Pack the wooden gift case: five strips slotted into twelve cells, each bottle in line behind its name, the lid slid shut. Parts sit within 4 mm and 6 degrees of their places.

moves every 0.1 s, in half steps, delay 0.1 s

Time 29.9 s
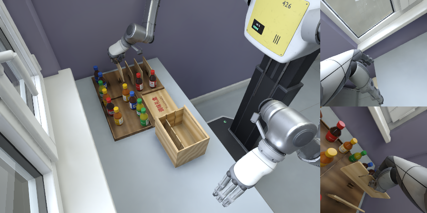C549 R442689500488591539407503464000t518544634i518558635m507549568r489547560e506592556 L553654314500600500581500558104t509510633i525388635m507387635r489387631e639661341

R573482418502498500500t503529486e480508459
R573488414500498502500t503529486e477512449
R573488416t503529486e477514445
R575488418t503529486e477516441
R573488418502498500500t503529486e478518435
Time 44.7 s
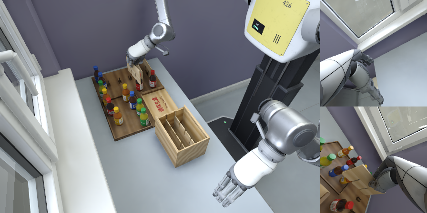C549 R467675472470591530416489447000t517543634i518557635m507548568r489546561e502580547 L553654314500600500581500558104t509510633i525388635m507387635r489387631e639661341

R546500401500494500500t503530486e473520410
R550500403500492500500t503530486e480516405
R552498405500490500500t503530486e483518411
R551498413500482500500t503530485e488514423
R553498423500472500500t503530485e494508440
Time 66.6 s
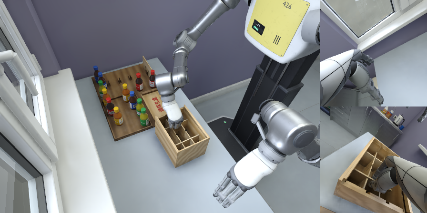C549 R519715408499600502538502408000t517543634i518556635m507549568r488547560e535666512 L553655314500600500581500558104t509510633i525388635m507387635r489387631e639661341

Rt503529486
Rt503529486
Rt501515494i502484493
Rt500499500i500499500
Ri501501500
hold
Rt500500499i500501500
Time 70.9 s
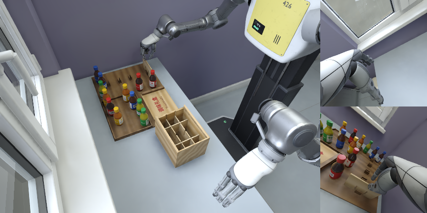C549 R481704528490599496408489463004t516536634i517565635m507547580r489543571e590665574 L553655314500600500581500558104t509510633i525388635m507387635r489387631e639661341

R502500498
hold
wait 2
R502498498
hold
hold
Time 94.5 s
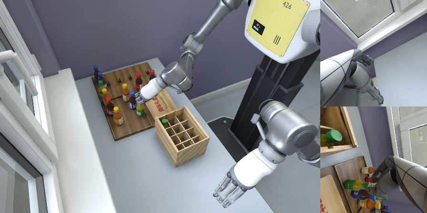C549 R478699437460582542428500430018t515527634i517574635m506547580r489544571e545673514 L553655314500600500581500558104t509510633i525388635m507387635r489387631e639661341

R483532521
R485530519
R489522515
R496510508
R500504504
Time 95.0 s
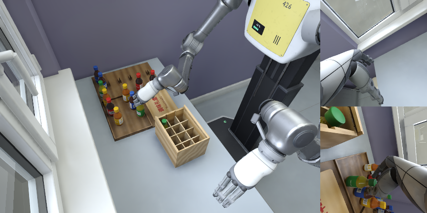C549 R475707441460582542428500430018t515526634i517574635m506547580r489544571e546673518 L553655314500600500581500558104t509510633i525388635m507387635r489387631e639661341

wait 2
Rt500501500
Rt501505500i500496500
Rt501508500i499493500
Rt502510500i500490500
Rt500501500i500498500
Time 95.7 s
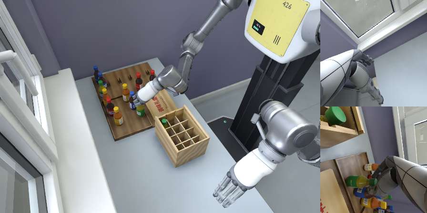C549 R475707441460582542428500430013t515530634i517571635m506547580r489544571e546673518 L553655314500600500581500558104t509510633i525388635m507387635r489387631e639661341

R500498502500502500500t500505498i501495498m500500498r500500499
Rt501511496i502489496m500500496r500500497
Rt501516495i502487495
Rt501515496m500500497r500500497e490494505
Rt501516496i502486496m500500497r500500497e459474520
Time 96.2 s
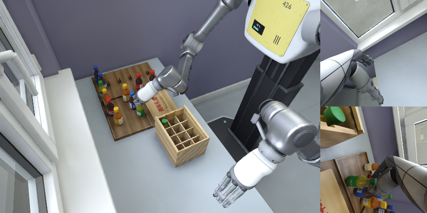C549 R474707441460582542428500431009t516533633i517568635m506547577r489544569e546673517 L553655314500600500581500558104t509510633i525388635m507387635r489387631e639661341

R502496502t501515496m500500497r500500497e428450530
R500498502t501515496m500500497r500500497e414432531
Rt501514496i502485495m500500497r500501497e411424523
Rt501514496m500500497r500501497e413420515
R502498502498500498500t501515496m500500497r500501497e418416505
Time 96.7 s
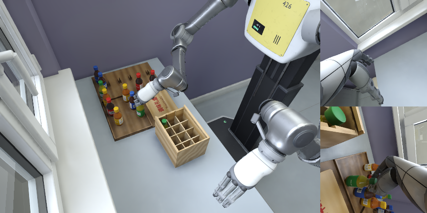C549 R475707441460581542428500431008t516534634i517568635m507548573r489544564e529660524 L553655314500600500581500558104t509510633i525388635m507387635r489387631e639661341

Rt501515495m500500497e424410496
Rt501515495m500501497r500501498e431408486
Rt501515495e435408476
Rt502515495r500502499e440406468
Rt502515495e446404459
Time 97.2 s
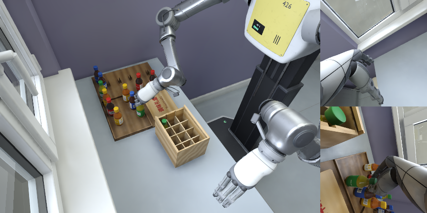C549 R475707441459582541428499431009t516534634i517568635m507548568r489546561e510638522 L553655314500600500581500558104t509510633i525388635m507387635r489387631e639661341

Rt502515495e455406451
R502498502t502515496e463408444
Rt502515496e470408434
Rt502515496e478414429
R500484502e487432449
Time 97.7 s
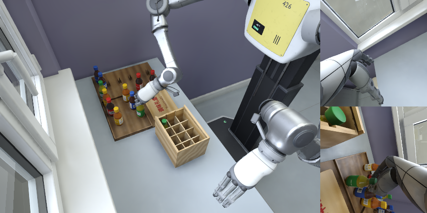C549 R475707441460582541428499431009t516534634i517568635m507549568r489547560e499613509 L553655314500600500581500558104t509510633i525388635m507387635r489387631e639661341

R500468502502504498500e491450477
R508450498500514498500e495466486
R518436493500524500500e497470480
R531434484500532500500e500476466
R543442479502534500500e505488452
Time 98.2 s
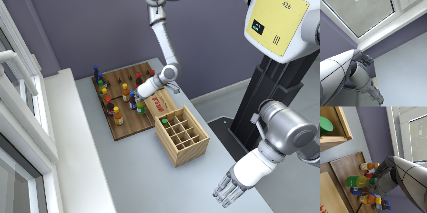C549 R476698440464582544422500438009t516534634i517568635m507549568r489547560e496600502 L553655314500600500581500558104t509510633i525388635m507387635r489387631e639661341

R552446475502536500500e507490444
R560450473502536500500e510484434
R564452472502538500500e512488435
R564450470502538500500e516488431
R566450470502536500500e521472423
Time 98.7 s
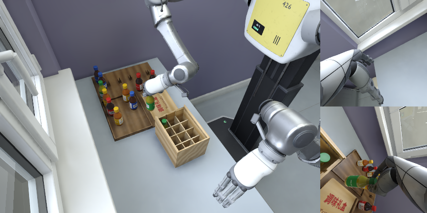C549 R490685434480582554406500466009t516534634i517568635m507549568r489547560e498596488 L553655314500600500581500558104t509510633i525388635m507387635r489387631e639661341

R566450472502536500500e525450417
R566450472502536500500e529440416
R566450472500536498500e535436420 Le492504498
R566456472500536498500e541438422
R564462472502538500500e547442423
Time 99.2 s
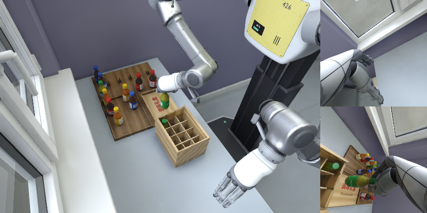C549 R508673427499582557400500498009t516534634i517568635m507549568r489547560e505583469 L553655314500600500581500558104t509510633i525388635m507387635r489387631e639661341

R564476472502536500500e551454425
R562490474500532498500e548468435
R551500479500526498500
R535502486500518498500
R520502493500510498500
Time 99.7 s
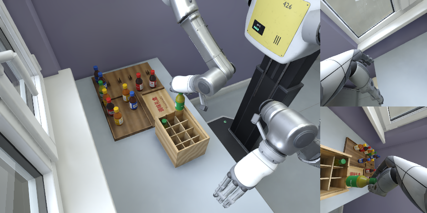C549 R524668420516582555404499528009t516534634i517568635m507549568r489547560e516573452 L553655314500600500581500558104t509510633i525388635m507387635r489387631e639661341

hold
hold
hold
R502510502502500500500
R504524502504500500500
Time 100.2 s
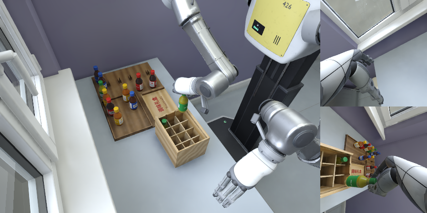C549 R526669419519582555405500532009t516534634i517568635m507549568r489547560e517574450 L553655314500600500581500558104t509510633i525388635m507387635r489387631e639661341

R504540504
R502546504
R500552504
R500554502
R502558502
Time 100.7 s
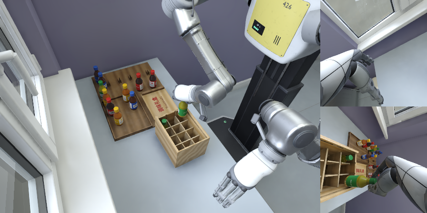C549 R527679419519580556405500532009t516534634i517568635m507549568r489547560e518583448 L553655314500600500581500558104t509510633i525388635m507387635r489387631e639661341

R502562502
R500570500502500500500
R500574498504498500500
R500564496504498500500
R500548498502500500500e525544483
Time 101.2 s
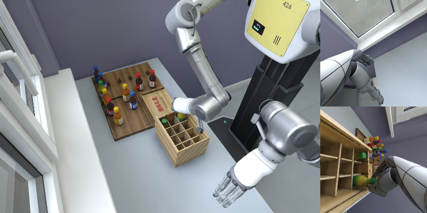C549 R526698418519579558405499532009t516534634i517568635m507549568r489547560e522598445 L553655314500600500581500558104t509510633i525388635m507387635r489387631e639661341

R500536500e519532489
R500526502500500500500e508536502
R500514504e502528508
hold
hold
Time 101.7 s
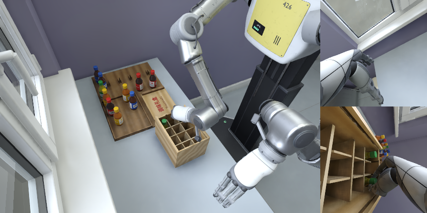C549 R526707418520578560405499532009t516534634i517568635m507549568r489547560e525608444 L553655314500600500581500558104t509510633i525388635m507387635r489387631e639661341

hold
Rt503512497i501489497
R502500502t501504499i500496499
Rt500499500i500501500
hold
Rt500499500
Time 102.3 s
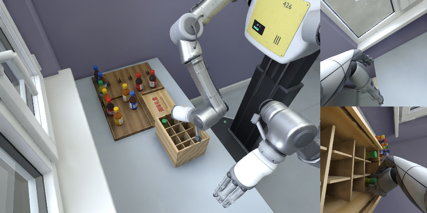C549 R526707418519578560405499532011t516532634i517570635m507549568r489547560e525608444 L553655314500600500581500558104t509510633i525388635m507387635r489387631e639661341

Rt500499500i500501500
R500494502
R500476502
R500454504498500502500t500499500m500499503r500499503
R496432508488502505500t500498500m500499506r500498505
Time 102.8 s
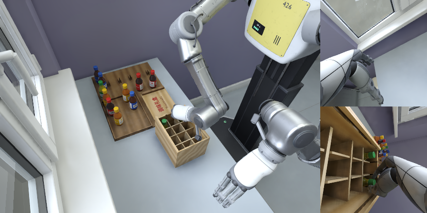C549 R526704417519578559405499532012t515531634i517571635m507549568r489547560e525607444 L553655314500600500581500558104t509510633i525388635m507387635r489387631e639661341

R487420511477504511500i500501500m500497506r500499506
R467430520471506514500m500500507r500499506
R446452529469508516500i499501500m500500505r500499505
R426476536467510516500m500501505r500498504e450452569
R411496541467508516500r500499503
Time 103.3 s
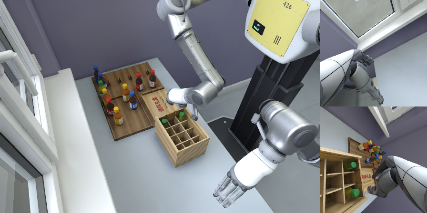C549 R517689421511592539407496537014t515529634i517572635m507547577r489544569e513589455 L553655314500600500582500558104t509510633i525388635m507387635r489387631e639661341

R401504544467508516500m500500502
R401508546465508518500m500500502r500500501
R401508546465508518500
R401510546465508518500e463532612
R401512546465508518500e468562630
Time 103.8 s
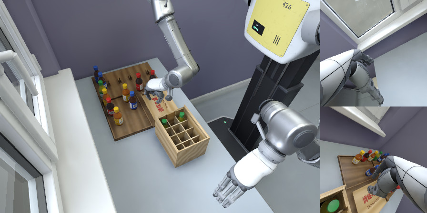C549 R490691430498600508411495545014t515529634i516573635m507546580r489544571e501584478 L553655314500600500582500558104t509510633i525388635m507387635r489387631e639661341

R399514548465508518500e478582641 Le498498498
R399514548463508520500e492586636
R399514546463508520500e506590629
R399510544463508520500e519590615
R401514546465508520500e530592602
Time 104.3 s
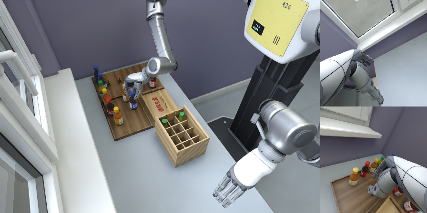C549 R463694440483596478416497554014t515529634i516573635m507546580r489544571e496603512 L553655314500600500582500558104t509510633i525388635m507387635r489387631e639661341

R405514544465506520500e537590586
R413514543467506520500e542588571
R434510534475506517500e537572546
R457506523483504511500e529554526
R479502511e515532509
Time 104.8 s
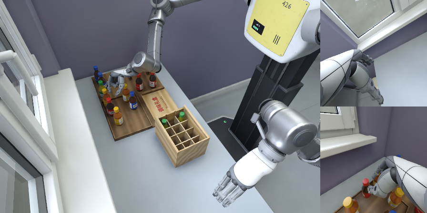C549 R440697449468584456419500559014t515529634i516573635m507546580r489544571e505623533 L553654314500600500581500558104t509510633i525388635m507387635r489387631e639661341

R496502504
hold
hold
hold
hold
hold
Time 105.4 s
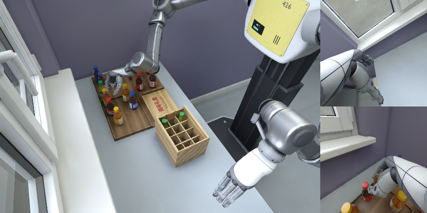C549 R438698450466582454419500559014t515529634i516573635m507546580r489544571e507627535 L553655314500600500581500558104t509510633i525388635m507387635r489387631e639661341

R502498500
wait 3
R496510494t500497500i500502500e507522486
R493522486e515542477
R489530483e520550471
R487532483498500502500e518548467
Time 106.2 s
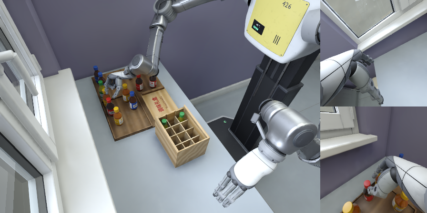C549 R437701447467582454419500559017t515527634i516574635m507547581r489544571e508631533 L553655314500600500581500558104t509510633i525388635m507387635r489387631e639661341

R489528485e512534469
R493520490
R498510496
R502502498
hold
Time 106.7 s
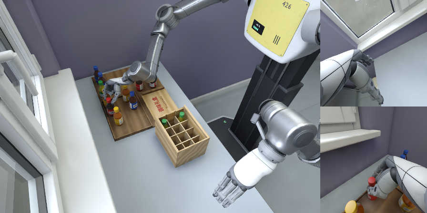C549 R435707444466582453419500559018t515526634i516575635m507547581r489544571e511638527 L553655314500600500581500558104t509510633i525388635m507387635r489387631e639661341

hold
Rt500501500i500499500
Rt501505500i500495500
Rt501508500i500492500
Rt502510500i501489500
Rt500502500i500497499m500500499
Rt500507498i501493497m500500497r500500498
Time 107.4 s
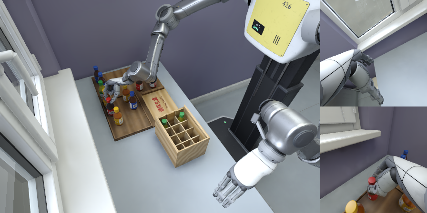C549 R435707444466582453419500559009t515532634i517568636m507547580r489544571e511639527 L553655314500600500581500558104t509510633i525388635m507387635r489387631e639661341

Rt501513496i502487495m500500496r500500497
Rt501516495i502486495r500500497
R502494502t501516495i502485495m500500497r500500497
R502476502t501516495m500500497r500500497
R502454502t501516495m500500497r500500497
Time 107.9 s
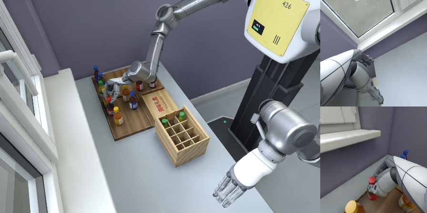C549 R435706444466582453419500559008t516533634i517567635m507547576r489544567e511639527 L553655314500600500581500558104t509510633i525388635m507387635r489387631e639661341

R502424500t501515495m500500497r500500497
R502400500500498500500t501515495m500500497r500501497e477450521
R504388498500496500500t501515495m500500497r500501497e475438523
R512390493500494500500t501515495m500500497r500501497e477442519
R536406474500492498500t501515495m500500497r500501498e482458503
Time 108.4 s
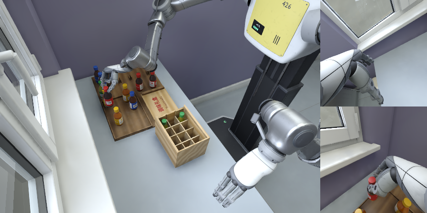C549 R435684444466581453418500557008t516533634i517568635m507547571r489545563e507629533 L553655314500600500581500558104t509510633i525388635m507387635r489387631e639661341

R559428455500492498500t501515495m500501497e487478487
R578456438500492500500t501515495r500501499e492496469
R588478431500492500500t501515495m500501499r499501499e495512456
R592488427500492500500t501515496e497518448
R590490429500494500500t501515496e499520442
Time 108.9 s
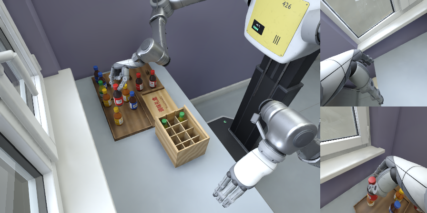C549 R453671430470582451414500552009t516533633i517568635m507548568r489546560e504624530 L553655314500600500581500558104t509510633i525388635m507387635r489387631e639661341

R590490429500494500500t501515496e502522436
R592492431500492498500t501516495e504522434
R592490431500492498500t501516495e504520430
R590490431500494500500t501516495e508520424
R590490431500494500500t501516495e511518420
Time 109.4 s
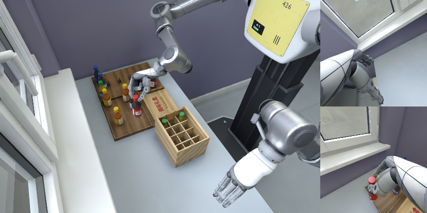C549 R477668411473582449411500546009t516533634i517568635m507548568r488546560e505629514 L553655314500600500581500558104t509510633i525388635m507387635r489387631e639661341

R590490431500494500500t501516495e515516421
R590490431500492500500t501516495e519516419
R590490431500492500500t501516495e523512417
R590492433500494500500t501516495e527512415
R588492433500494498500t501516495e531510416
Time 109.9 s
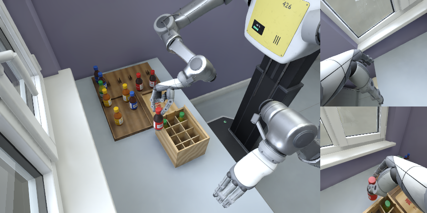C549 R501667392476582448409500541009t516533634i517568635m507548568r488546560e509634492 L553655314500600500581500558104t509510633i525388635m507387635r489387631e639661341

R586498437500494498500t501516495e535510422
R578506442500494500500t501516495e536510430
R559510457498494500500t501516495e529510450
R538506474t501516495e520506469
R519502491t501516495
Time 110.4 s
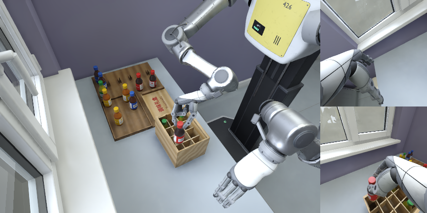C549 R520668376479582447407500537009t516533634i517567635m507548568r488546560e518637473 L553655314500600500581500558104t509510633i525388635m507387635r489387631e639661341

Rt501516495
Rt501516495
Rt501516495
Rt501516495
Rt501516495
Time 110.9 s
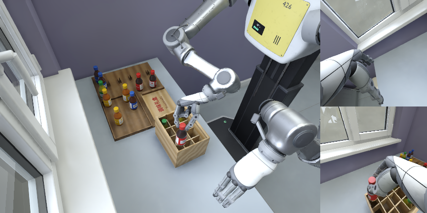C549 R522669375479582446407500536009t516533634i517568635m507548568r488546560e520638471 L553655314500600500581500558104t509510633i525388635m507387635r489387631e639661341

Rt500516495
R500496506t500516495
Rt500516495
Rt500516495
Rt500516495
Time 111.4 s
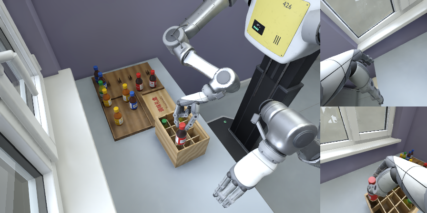C549 R521668376479582446407500536009t516533634i517567635m507548568r488546560e519638472 L553655314500600500581500558104t509510633i525388635m507387635r489387631e639661341

Rt500516495
R502504502t500516495
R504516502500500502500t500516495
R504530502t500516495
R502542502500500502500t500516495
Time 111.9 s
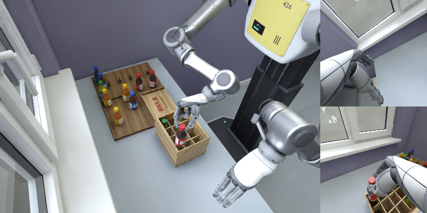C549 R522671376479582446407500536009t516533634i517567635m507548568r488546560e520638472 L553655314500600500581500558104t509510633i525388635m507387635r489387631e639661341

R502550504t500516495e508514504
R502554504t500516495e508514504
R502556504t500516495e512518505
R502558504t500516495e516522505
R502564504t500516495e523534509
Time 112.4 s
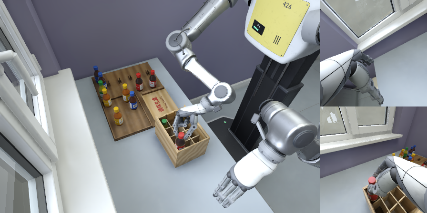C549 R522686375478582446407499536009t516533634i517567635m507548568r488546560e523643473 L553655314500600500581500558104t509510633i525388635m507387635r489387631e639661341

R504572508496500502500t500516495e539556520
R503568510494500502500t500516495e547564527
R503556510494500502500t500516495e539548522
R504542508494500502500t500516495
R502532506t500516495
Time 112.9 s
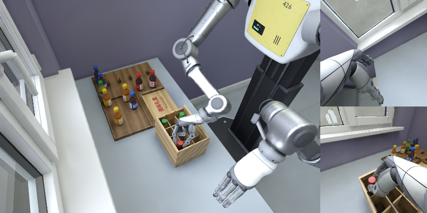C549 R522703377477580444407499537009t516533634i517567635m507548568r488546560e532656478 L553655314500600500581500558104t509510633i525388635m507387635r489387631e639661341

R500522504t500516495
Rt500516495
Rt500516495
R502498504t500516495
Rt500516495
Rt500508498i501492498
Rt500499500i500499500
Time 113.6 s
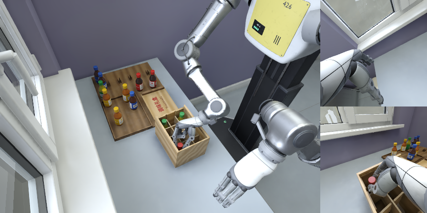C549 R522707377477579443407499536010t516532634i516568635m507548568r488546560e534658479 L553655314500600500581500558104t509510633i525388635m507387635r489387631e639661341

Ri500501500
hold
Rt500499500i500501500
hold
R500488502i500501500
R500468502
R500440502e482482495
R502416504500502500500e477476491
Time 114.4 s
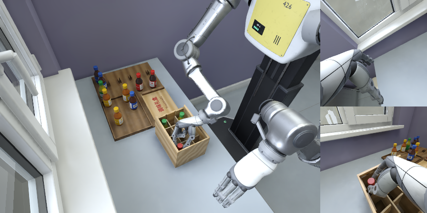C549 R522705377477579443407499537013t515530634i516570635m507548568r488546560e533657479 L553655314500600500581500558104t509510633i525388635m507387635r489387631e639661341

R495408520500506500500t500499500m500499505r500498504e476478501
R485416547500510500500i500501500m500498507r500499506e473486522
R474444575498512502500m500499506r500499507
R466480594498512502500i500501500r501499506e500530576
R462502602500512502500t500499500m500500502r501499505e527554594
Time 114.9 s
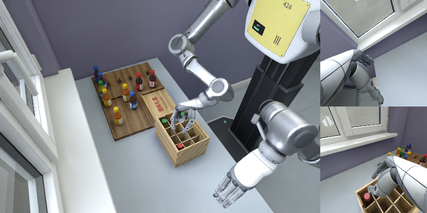C549 R519685386474579444409500542013t515530634i517572635m507546574r488545566e527654484 L553655314500600500582500558104t509510633i525388635m507387635r489387631e639661341

R462512606500510502500m500500502e546562601
R462514608500510502500m500500502e552558603
R462514608500512502500m499500502
R462516606498512502500m499500502
R462516606498512502500m500500502r500499501e502496598
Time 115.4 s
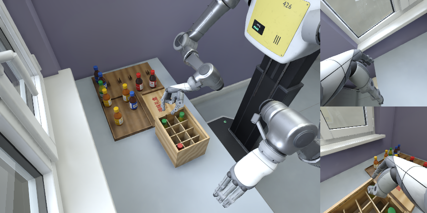C549 R508687413469579447413500550014t515529634i517572635m507546576r489544571e536667511 L553655314500600500581500558104t509510633i525388635m507387635r489387631e639661341

R462514606500510502500m500500503e500488598
R462512606500510502500e502484596
R462512606500510500500m500501502e506480595
R462512604500510500500e509474593
R462512604500510502500e513470591
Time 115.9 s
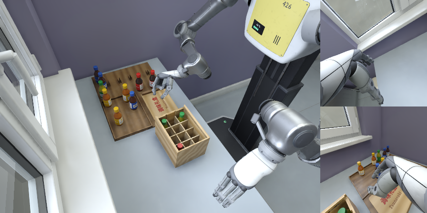C549 R498691441464578449418500558014t515529634i517572635m507546580r489543572e537664537 L553655314500600500582500558104t509510633i525388635m507387635r489387631e639661341

R464514606498512502500e515468589
R464512604498510500500e515464585
R462512604500510500500e519462581
R462512604500510502500e540476572
R464514606500510502500
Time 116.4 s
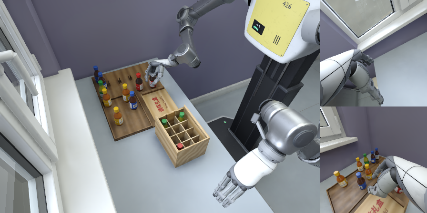C549 R487694468459577452424500565015t515529634i517572635m507547580r489543572e541654561 L553655314500600500582500558104t509510633i525388635m507387635r489387631e639661341

R466512600500510502500e543480561
R466510594500510502500e543484551
R471510578500508500500e532482538
R481506557500506500500e523488525
R490502533500504502500e517500511
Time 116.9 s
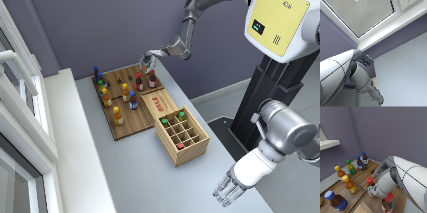C549 R477698493455577455429500571015t515529634i517572635m507547580r489543572e552648577 L553654314500600500581500558104t509510633i525388635m507387635r489387631e639661341

hold
hold
hold
hold
hold
